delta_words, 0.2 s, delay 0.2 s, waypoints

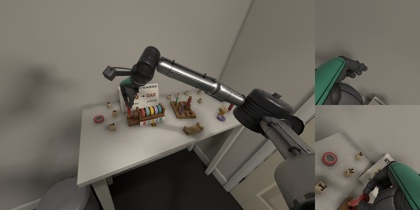R -91 271 395, 1 100 1, -62 0 78, 4, tips 15 34 124, 16 60 125, 6 45 63, -10 42 56, -22 42 51. L -214 -29 184, 48 32 82, 87 -9 -48, 96, tips 15 12 123, 21 -106 124, 4 -106 125, -13 -107 122, -28 -104 102. Base. Head -25 21. Camera 384, 6 55 83, 99 -11 0

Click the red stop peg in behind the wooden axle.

R right 2 down 1 away 4 tipaway 0 close 4t503523491i504478491m500500499r499501499l501499501 L right 0 tipaway 0 B500500500 E499500
